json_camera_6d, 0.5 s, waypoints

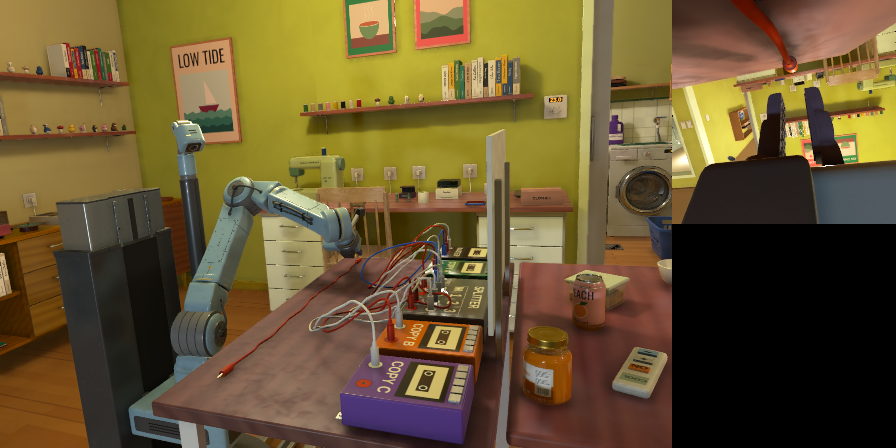R 63 81 1438, 33 41 85, -93 0 37, 17. Base. Camera 392, -7 -98 -19
{"arm": {"position": [0.063, 0.081, 1.438], "rotation": [-0.152, 0.913, -0.378, -0.930, -0.003, 0.366], "gripper": 0.017}, "base": [0.000, 0.000, 0.000]}

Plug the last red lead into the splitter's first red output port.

{"arm": {"position": [0.070, 0.103, 1.460], "rotation": [-0.148, 0.914, -0.379, -0.932, -0.001, 0.362], "gripper": 0.000}, "base": [0.000, 0.000, 0.000]}
